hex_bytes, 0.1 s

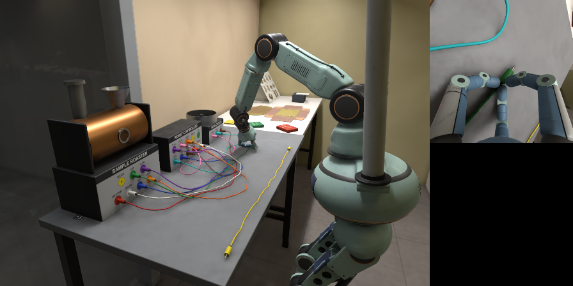R 188 528 1415, 31 81 49, 95 -28 -14, 9, tips 0 -11 132, 14 8 132, -8 6 133. Base. Camera 534, 0 34 94, 100 1 0

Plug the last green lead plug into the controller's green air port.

800800800800800800FFF8008008007F77EF7FE800800800800800800
